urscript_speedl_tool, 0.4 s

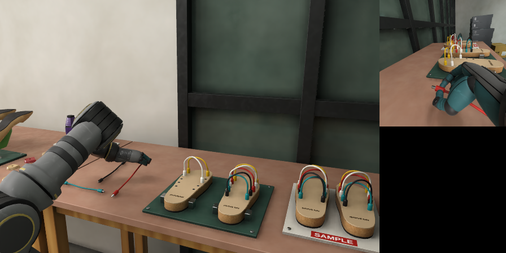R -155 393 1002, 41 63 66, 87 -7 -48, 1, tips 15 28 91, 16 46 92, 5 37 53. Base. Camera 454, 0 26 97, 100 1 0

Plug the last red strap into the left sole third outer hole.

speedl(in_tool([0.097, 0.053, -0.107, 0.07, -0.12, -0.99]), a=5)
rq_move(255)
set_thumb([0.000, 0.000, 0.000])
set_index([0.000, 0.000, 0.000])
set_middle([0.000, 0.000, 0.000])
set_base([0.000, 0.000, 0.000])
